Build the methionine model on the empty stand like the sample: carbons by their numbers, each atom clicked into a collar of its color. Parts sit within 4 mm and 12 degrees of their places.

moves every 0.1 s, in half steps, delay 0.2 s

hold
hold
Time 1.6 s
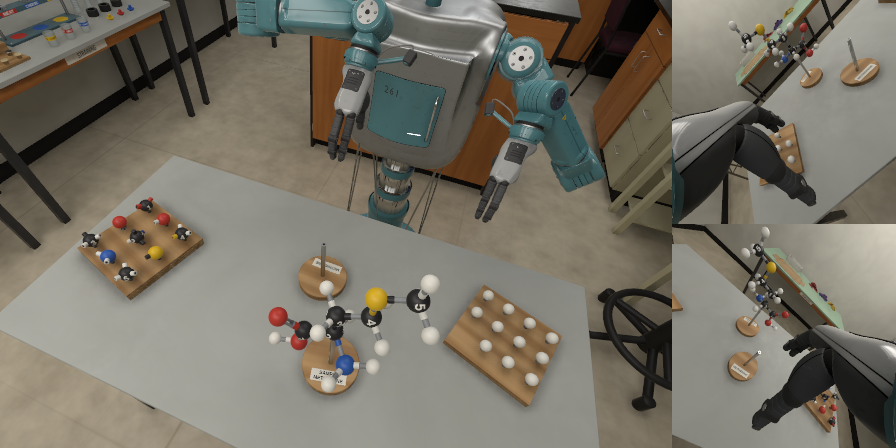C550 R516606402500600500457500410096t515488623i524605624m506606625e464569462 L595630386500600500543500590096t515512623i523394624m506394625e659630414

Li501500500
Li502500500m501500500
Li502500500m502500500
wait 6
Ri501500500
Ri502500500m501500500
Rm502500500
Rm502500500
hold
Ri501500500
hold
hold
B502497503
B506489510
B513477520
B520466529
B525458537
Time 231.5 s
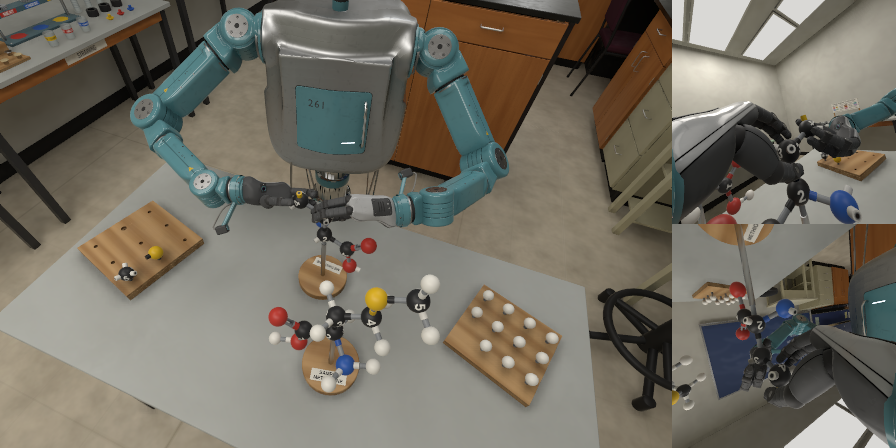C550 R492624374566452442575538554040t515519624i524574626m506574626e396627444 L505629367421559518559565547040t515481624i524426625m506425625e604634420

Rt500504500i500493500m500494500 Lt500496500i500505500m500505500
Rt500499500i500493500m500494500 Lt500499500i500505500m500505500
Ri500498500m500497500 Lt500502500i500503500m500505500
Rt501517496i498491497m500493497 Lt500493499i500504499m500503499
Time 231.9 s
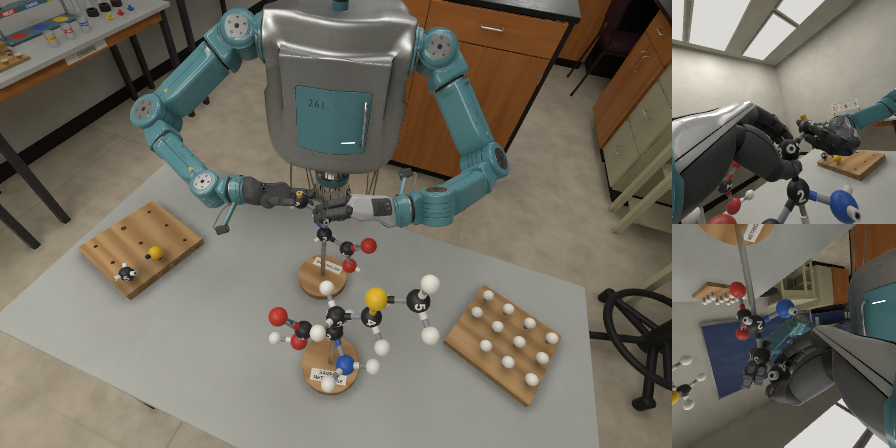C550 R492624374566452442575538554029t515523625i524566626m506567626e396627444 L505629367421559518559565547030t515477624i524432626m506432625e604634420

Rt503534489i497484494m500487494 Lt502475493i499511496m499510495
Rt505543481i497478491m499481490 Lt504462485i497519493m499517492
Ri497478491 Lt505459482i497521492m499519491
Rt505542481i496476491m499479490 Li497522492m499520491
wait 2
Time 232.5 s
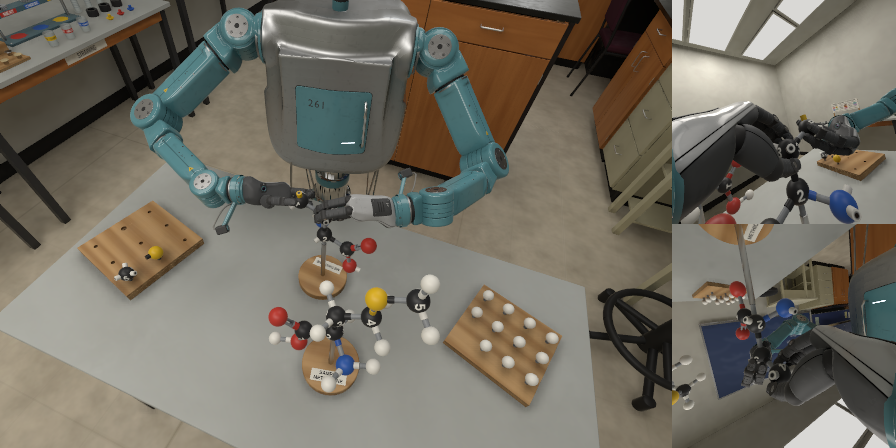C550 R492624374566452443575538554024t516526624i525564626m506565625e396627444 L505629368421559518559565547025t515474624i524434625m506434625e604635420

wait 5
L503496499
hold
hold
Li496522492
R497500501 Lm501518492
R496500502
R493498503 Lt504460481
R491498503
R491498503
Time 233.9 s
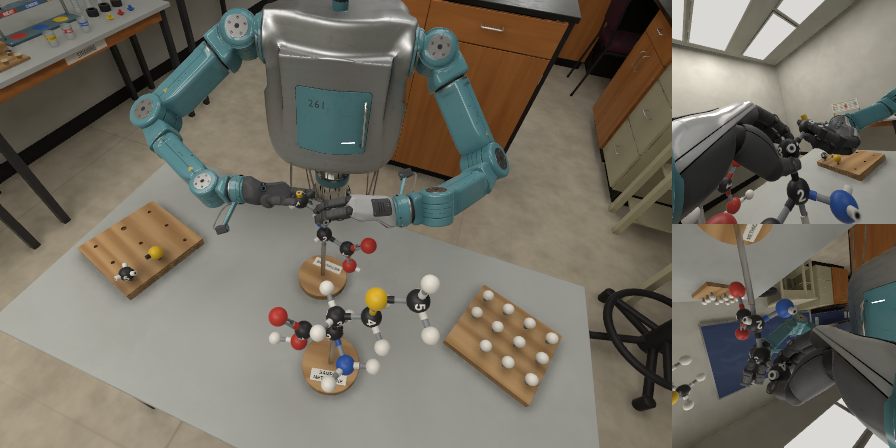C550 R491624374566452442575538554024t516526624i525564626m506565625e396627444 L505629367421559518559565547025t516474624i525434625m506435625e604635420

R489496505
R489496505
R489496505 Lt503461482i495524491
R489494505t504540481i495474489
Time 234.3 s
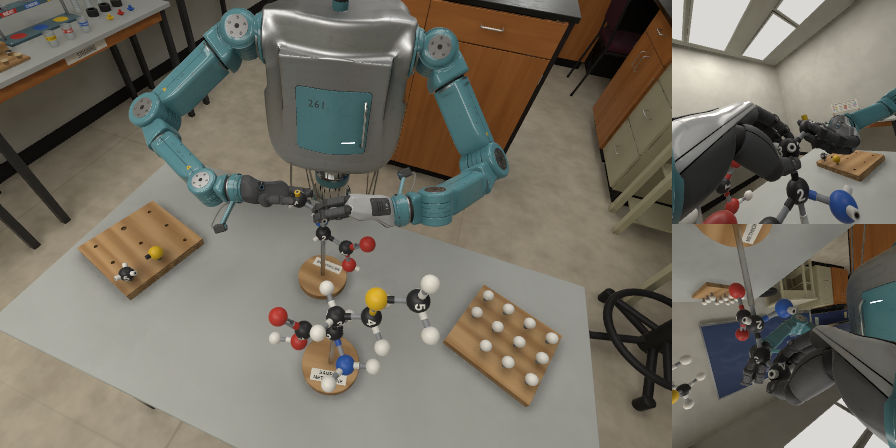C550 R490624375566452442575538554024t516527624i526565626m506566626e395627445 L504629368421559518559565547024t516473624i525433626m506434625e604635420

R487494505 L508498496
R487494505
R485496504
R485496504
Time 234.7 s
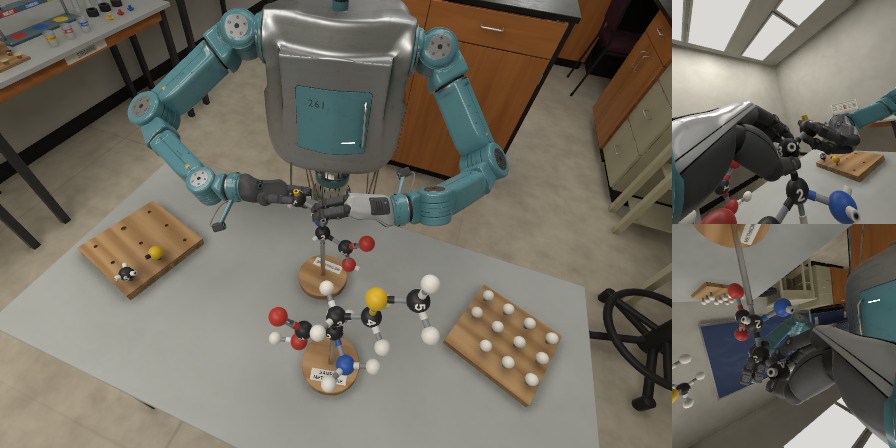C550 R489624375566452442575538555022t518528624i533563626m507566626e394626446 L504628368421559518559565547025t516473624i525433626m506434625e603635419

R488496504t502538482i486475489m499477489
Ri487480492m499478489 Lt504461481i496523491m499520490
hold
Rt507539481m496476488
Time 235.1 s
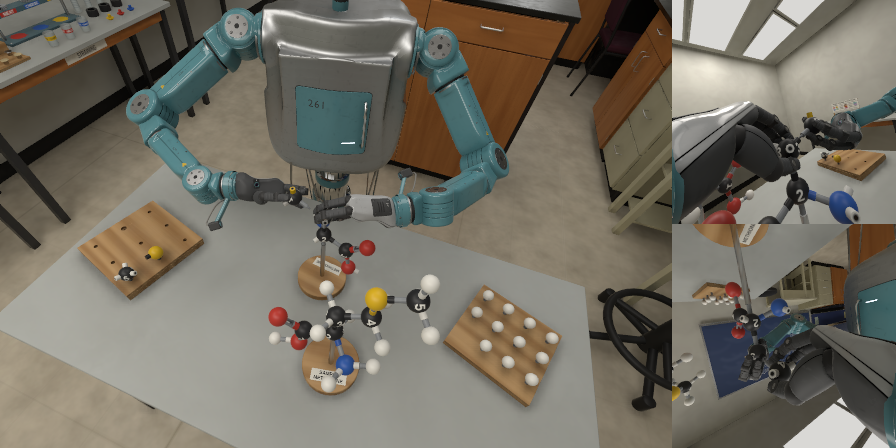C550 R488623376566452442575538554021t515528624i533561625m509567626e393626447 L505629367421559518559565547025t514473624i524434626m506434625e604634420

hold
hold
Rt508532487i494481493m500479491 Lt505465486i497518494m502515493
Rt507525491i495485495m500483493 Lt504472490i498514496m502512495
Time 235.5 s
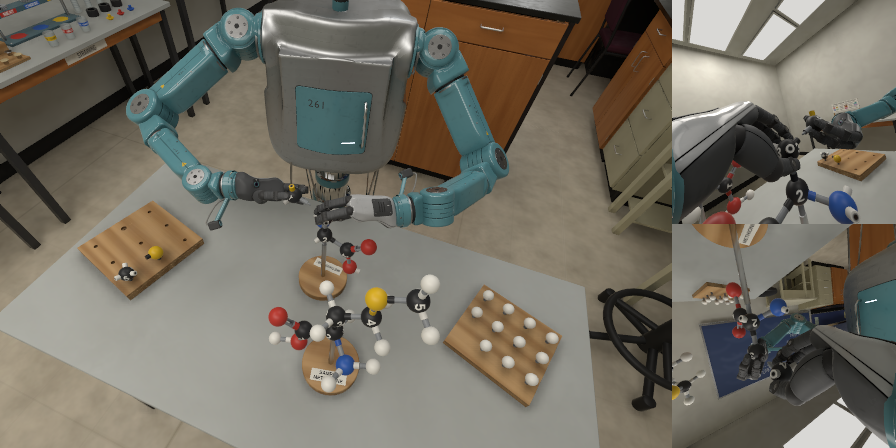C550 R488623376566452442575538554022t513529623i527564626m505568626e393626447 L505629367421559518559565547024t514474624i524434625m504435625e604635420

Rt505518495i496488497m500487495 Lt503480494i499510497m501508497
Rt503514496i496490497m500489495 Lt502483496i499508498m500507498
Rt502512497i497491497m501491496 Lt502486496i499507498m500506498
Rt501511497i497492497m501493497 Lt502487497i499506498m501505498
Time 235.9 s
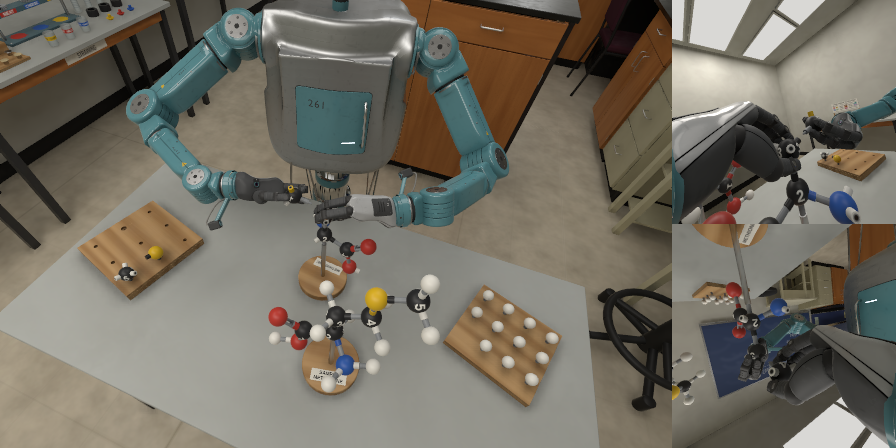C550 R488623376566452442575538554023t517528624i527565626m505567626e393626447 L505629367421559518559565547026t515475624i524434625m506434625e604634420

Rt500510498i498493498m501494498 Lt502488497i499505498m501504498
Rt499509498m500495498 Lt501494499i499503499m500502499
Ri498494499m500495499 Lt500499500i500500501m499500500
Rt499508498 Lt500501500i500499500m499499500
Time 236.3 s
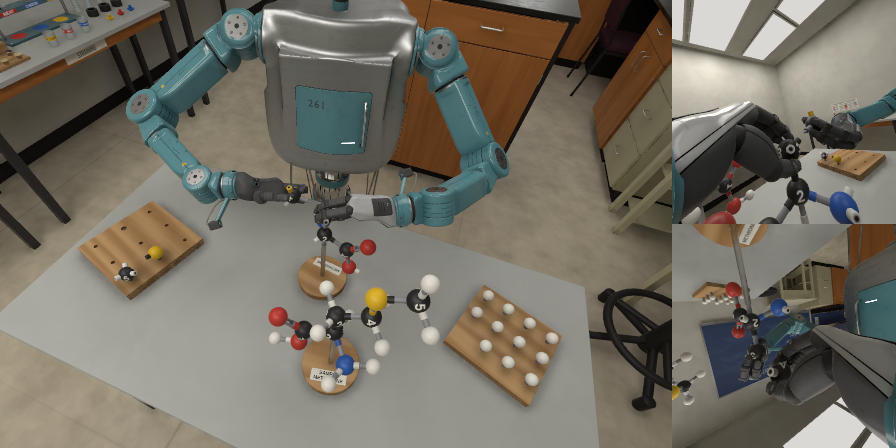C550 R488623376566452442575538554024t517526624i526565626m505566625e393626447 L505629367421559518559565547027t515475624i525434625m506434625e604634420

Rm501496499 Lt500501500i500499500m500499500
Lt500502500i500498500m500498500
Lt500502500i500497500m500498500
Lt500507500i500492500m500492500
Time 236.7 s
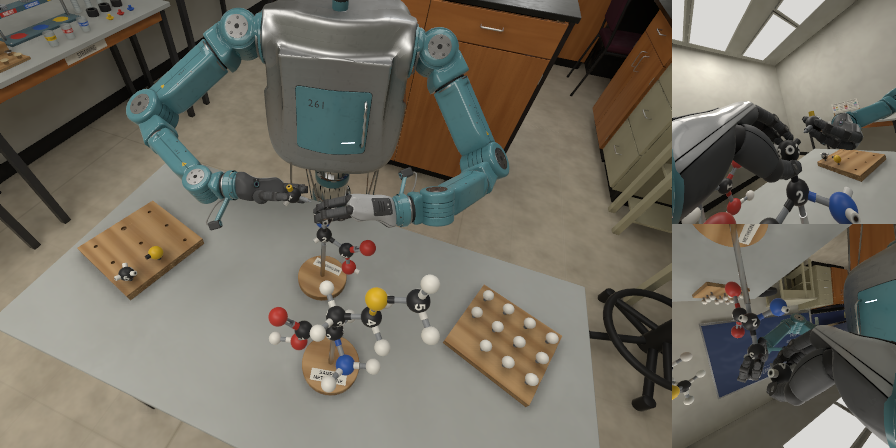C550 R488623376566452442575538554025t515526624i525564626m506566626e393626447 L505628367421559518559565547031t514477624i525432625m505432626e604634420

Rt500508498 Lt501505500i499493500m501491499
Lt501503500m501495500
Lm501499500
Rt500508499
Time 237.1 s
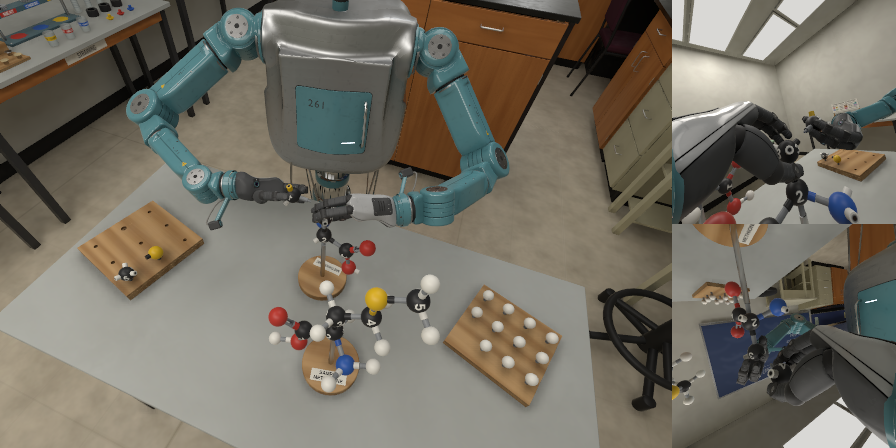C550 R488623376566452442575538554025t515525624i525564626m506566626e393626447 L505628367421559518559565547044t515483624i524425626m506424625e604634420

hold
hold
hold
hold
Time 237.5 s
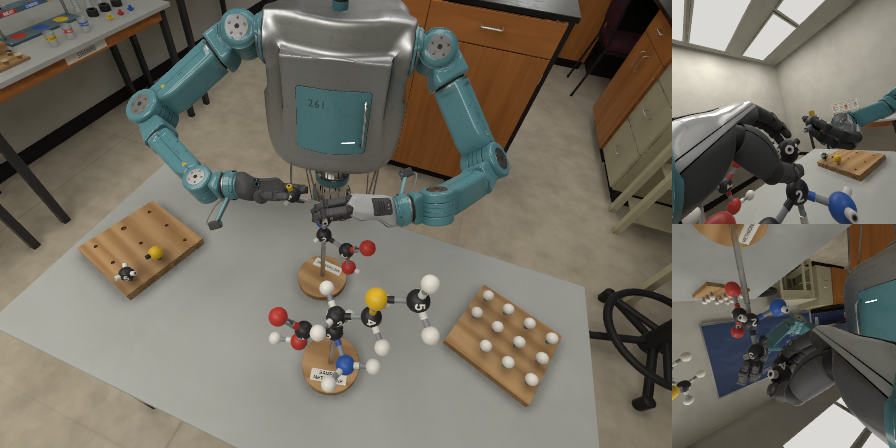C550 R488623376566452442575538554025t514525624i525564626m506566626e393626447 L505628367421559518559565547044t515483624i524424626m507424625e604634420

L500502500
hold
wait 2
R497498501499502504500 Lt500505500i500495500m500495500
R496498502499506509500t499509498i499496499 L503498499t500511500i500489500m500489500
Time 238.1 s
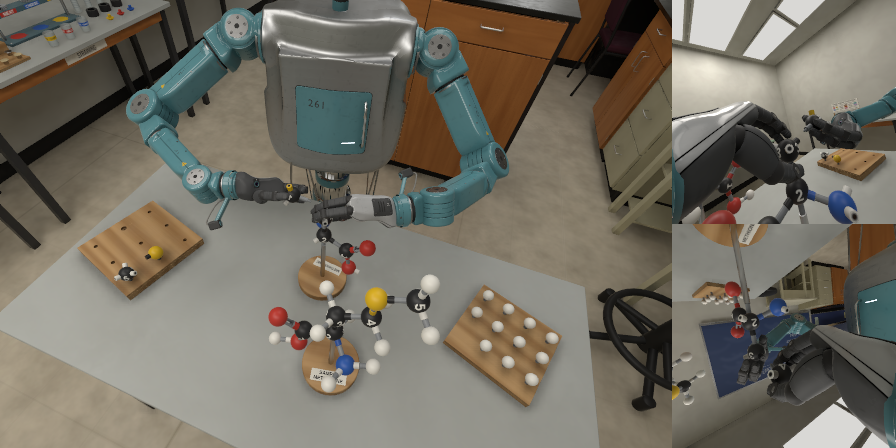C550 R488623376566452442575538554025t514525624i525564626m506566626e393626447 L505629367421559518559565547044t515483624i524424626m507424625e604635420

R496496502498508513500 L519486496t500515500i500485500m500485500
R495496504500508514500 L536472493498500499500t500518500i500483500m500483500
R493496503500508514500 L535466495489506495500t500518499i500484500m500482500e522472493
R496496502498508513500 L523468502478512490500t500514499m500486500
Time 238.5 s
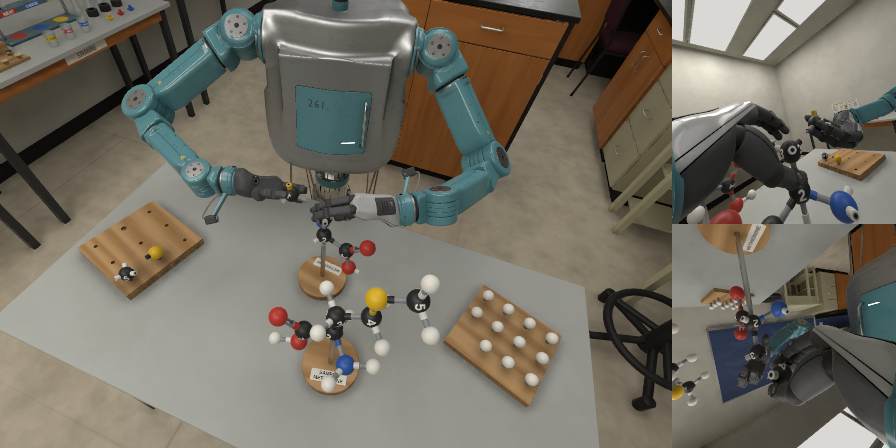C550 R487623376567456440574544551025t513525624i525564626m506567626e391623448 L508627367421559518559565547069t515495625i524411626m507411626e605634420

R497498501498508513500 L510468507469518486500i500493499
R500498500499506512500 L503466514462520481500i500496499
R502500497499504512500 L497466515462520481500
R508502496499504509500 L494472515464520482500
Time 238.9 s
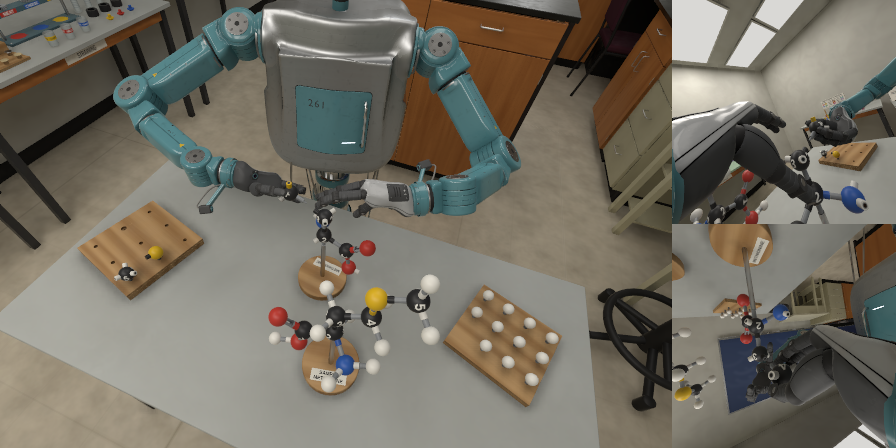C550 R486622376567462436572551546025t513525624i525564626m506567626e388618449 L512620367428568513568567530096t515511623i524396625m507395626e608628417

R515506493 L494480513470518487500
R517506493 L496488509476512488500
R513504495 L499494504487506494500
hold
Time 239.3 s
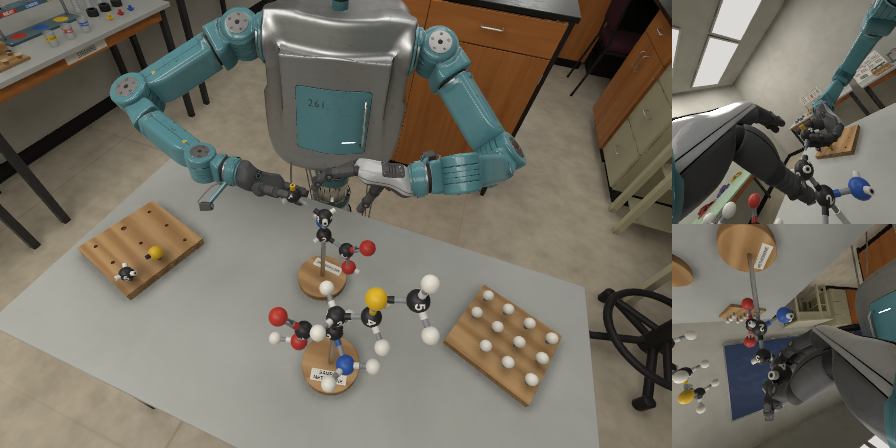C550 R488623375568465435571555544025t513525624i525564626m506567626e388616447 L512615370437578504578563504096t515511623i524395624m507395626e606622412

Rt502508498m500495498
hold
hold
hold
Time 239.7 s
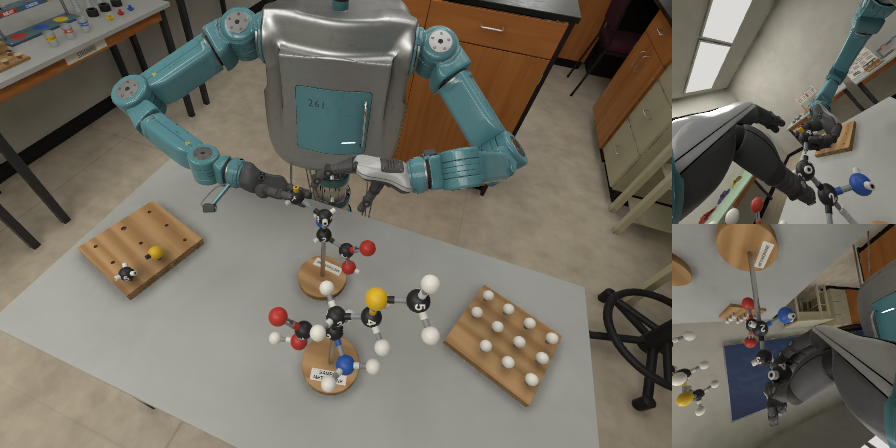C550 R489623375568465435571555544025t513525624i525564626m506567626e389616445 L512615370439579502579561500096t515511623i524395624m507395626e606621412

R501502498503500499500
R502502497
R502502497503500499500
R504502498
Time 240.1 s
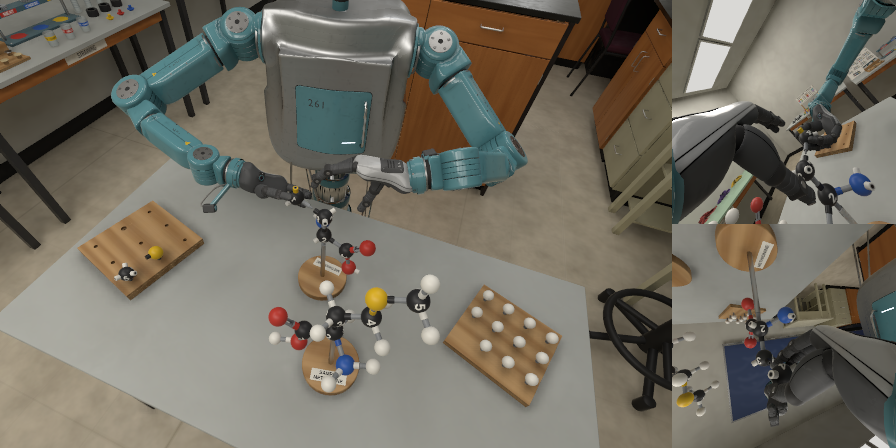C550 R489624374568465435571555545025t514525624i525564626m506567626e389616445 L512615370439579503579561501096t515511623i524395624m507395626e606621412

R504502498
R504502498
R505502496
R508504496
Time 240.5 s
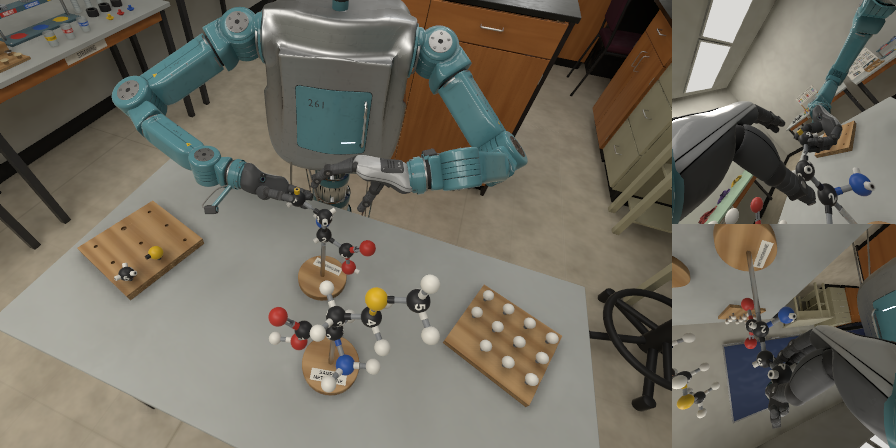C550 R490624374568466435571554545025t514525624i525564626m506567626e389616445 L512615370439579503579561501096t515511623i524395624m507395626e606621412

R507504497498500496500
R503504499496500492500
R500504500497500493500
hold
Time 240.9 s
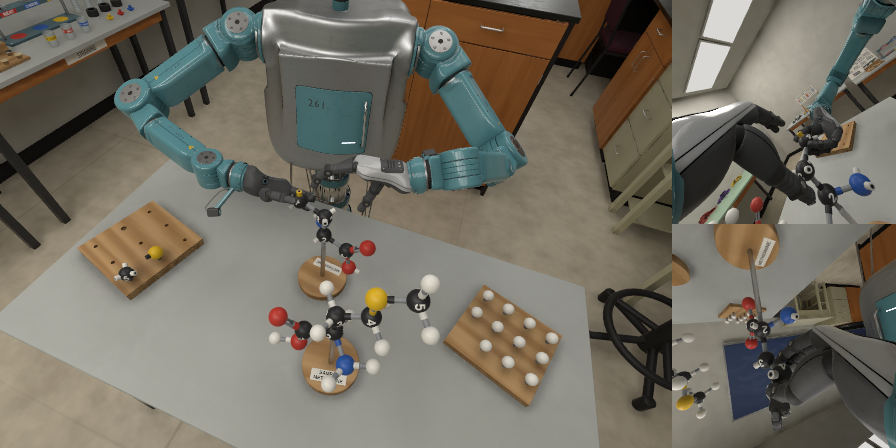C550 R491625373567464435572553545025t514525624i525564626m506566626e391618444 L512615370439579503579561501096t515511623i524395624m507395626e606621412

hold
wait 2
Rt500504499i499498499m500498499 L497500501494502498500
Rt501500500i500501500m500499500 L496500502491504496500
Rt500499500m500501500 L495498504489506495500
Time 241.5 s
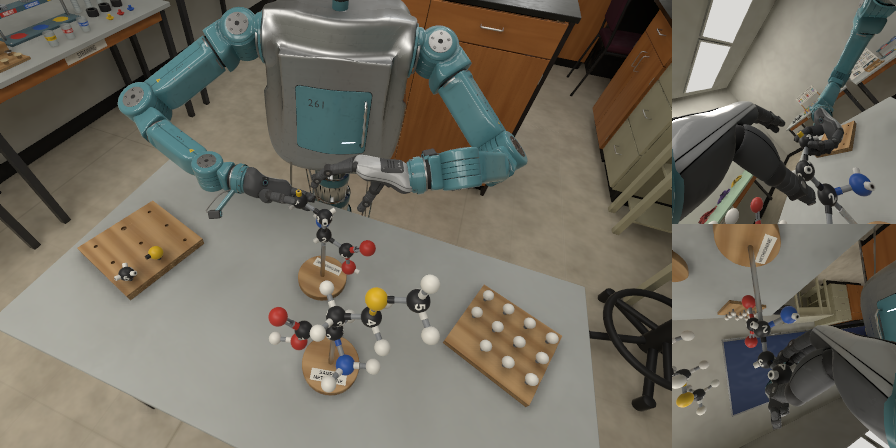C550 R491625373566462435573552544025t513525624i525563626m506566626e391620445 L512615370439579503579561501096t515511623i524395624m507395626e606621412

Rt500499500i500502500m500502500 L494498505489506495500
Rt500498500i500503500m500503500 L491498506487508494500
Rt500497500i500503500m500503500 L489500505486508493500
Rt501492500i500511500m500508500 L488500506486508493500
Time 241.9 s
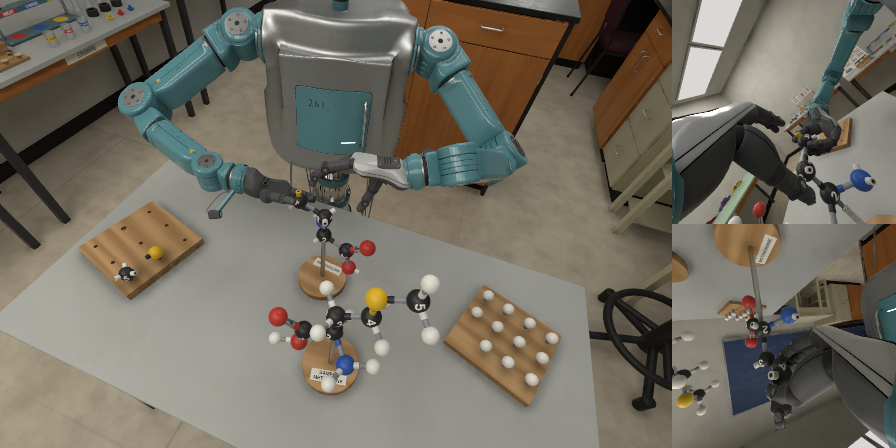C550 R491625373566462435573552544028t513523624i525565626m506568626e391620445 L511615371441581499581559493096t515511623i524395624m507395626e605620410

R499500502t501495500 L488498506484508491500
R492504509t501498500i499507499 L488498506483508493500
R480510518 L488500506483510493500
R474514523500502500500i499500500 L488502506484510491500
